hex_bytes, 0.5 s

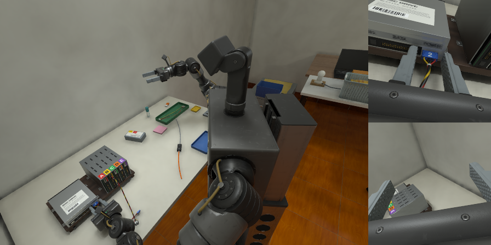R -239 384 983, -92 7 -38, -37 7 92, 110. L -449 763 445, -78 21 58, 60 1 80, 36. Base. Camera 813, -4 59 81, 100 6 0

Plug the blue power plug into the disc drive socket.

7FD8067F78008008000008EF80770D800800800AC7800800800
